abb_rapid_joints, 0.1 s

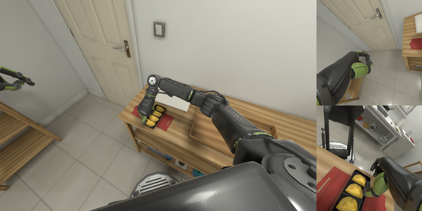R joints 63 20 -68 73 99 -92 -87, 443 -46 66, 0 0 -100, -72 69 0, 23, tips 16 20 107, 17 73 108, 6 43 74, -10 40 66, -21 39 60. L joints -2 111 29 120 98 -72 41, 402 332 376, 1 1 -100, -100 0 -1, 0, tips 33 -79 94, 28 -110 121, 5 -40 64, -10 -37 60, -22 -38 55. Torso joints 448. Base. Head -14 50. Camera 98 -17 593, 62 -16 -77, -24 -97 0
T_ROB_R: MoveAbsJ [63.0,20.2,-68.0,73.2,99.2,-92.0,-87.1], vmax, fine, tool0;
T_ROB_R: g_MoveTo 23.3;
T_ROB_R: Set_thumb [16.5,20.0,106.7];
T_ROB_R: Set_index [16.6,73.4,107.5];
T_ROB_R: Set_middle [6.4,43.3,73.8];
T_ROB_R: Set_ring [-10.0,40.1,65.9];
T_ROB_R: Set_little [-21.5,39.0,59.6];
T_ROB_L: MoveAbsJ [-1.9,111.0,28.8,120.5,97.9,-71.5,40.7], vmax, fine, tool0;
T_ROB_L: g_MoveTo 0.0;
T_ROB_L: Set_thumb [33.4,-79.0,94.3];
T_ROB_L: Set_index [28.5,-109.7,121.4];
T_ROB_L: Set_middle [5.4,-39.9,63.9];
T_ROB_L: Set_ring [-10.1,-36.9,59.8];
T_ROB_L: Set_little [-22.0,-37.6,55.2];
Set_torso [448.3];
Set_base [0.0,0.0,0.0];
Set_head [-13.9,49.9];

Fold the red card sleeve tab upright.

T_ROB_R: MoveAbsJ [63.9,20.5,-67.3,74.2,99.8,-92.8,-85.5], vmax, fine, tool0;
T_ROB_R: g_MoveTo 18.5;
T_ROB_R: Set_thumb [17.5,26.0,106.7];
T_ROB_R: Set_index [17.6,68.4,107.6];
T_ROB_R: Set_middle [6.4,43.5,73.3];
T_ROB_R: Set_ring [-10.1,40.0,65.8];
T_ROB_R: Set_little [-21.2,39.1,59.7];
T_ROB_L: Set_thumb [33.7,-78.1,94.7];
T_ROB_L: Set_index [28.3,-109.5,121.5];
T_ROB_L: Set_middle [5.4,-39.7,63.5];
T_ROB_L: Set_ring [-10.1,-37.1,58.7];
T_ROB_L: Set_little [-21.7,-37.7,54.9];
Set_base [-0.1,-0.2,0.0];
Set_head [-13.8,49.9];
